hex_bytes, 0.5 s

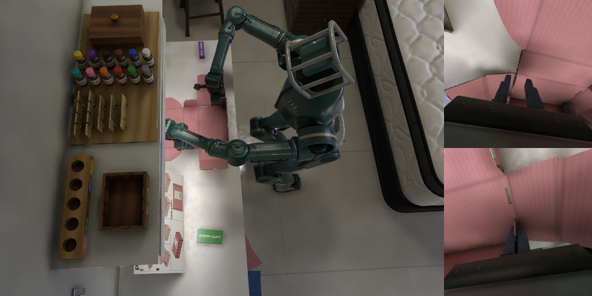R -8 1483 800, 8 100 0, -5 0 100, 2. L -126 1453 573, 39 92 4, -5 -2 100, 30. Base. Camera 1514, 1 93 35, 100 -1 0

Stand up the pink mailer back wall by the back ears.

8008008007FE7F87FFF798747FD911800800800BA7800800800
